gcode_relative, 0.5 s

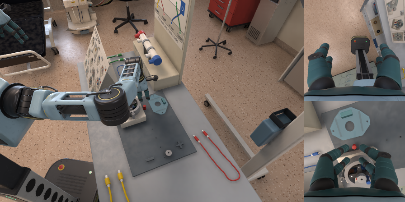R 375 -536 123, 6 -17 -98, -96 -29 -1, 23, tips 18 -20 132, 19 20 131, -19 19 131, -19 -20 131. L 446 138 356, 0 0 -100, 0 -100 0, 112, tips 19 66 131, 19 -66 131, -19 -66 131, -19 66 131. Base. Camera -233 -677 848, 62 10 -78, 16 -99 0

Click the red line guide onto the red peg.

T1 G91 G1 X5.4 Y-6.5 Z-41.2 A-0.5 B0.2 C7.7 S22.9
